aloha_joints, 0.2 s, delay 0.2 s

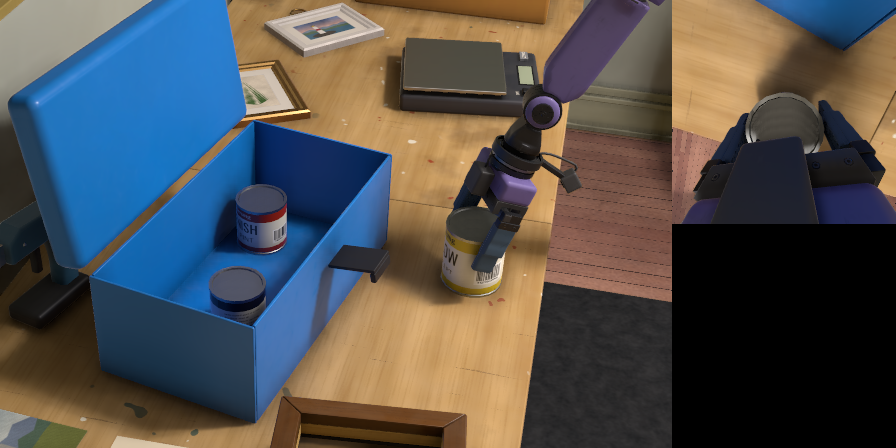R joints 50 -70 18 133 17 9 -24, 408 24 967, 32 16 -93, 46 -89 0, 94. Camera 318 1290 1864, 18 -80 -57, -97 -23 2
[0.870, -1.216, 0.306, 2.319, 0.289, 0.160, -0.412, 1.00]

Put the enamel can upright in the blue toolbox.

[0.881, -1.227, 0.321, 2.315, 0.308, 0.149, -0.430, 0.57]
